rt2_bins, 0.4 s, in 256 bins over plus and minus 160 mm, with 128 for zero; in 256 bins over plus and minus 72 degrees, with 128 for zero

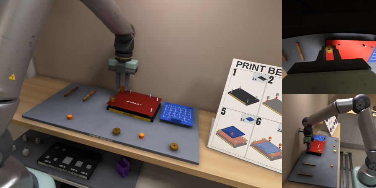R 524 -128 919, -1 0 -100, 3 -100 0, 24. Camera -142 -354 1261, 87 18 -46, 25 -96 9

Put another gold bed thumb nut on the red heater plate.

0 128 128 122 128 128 128 252
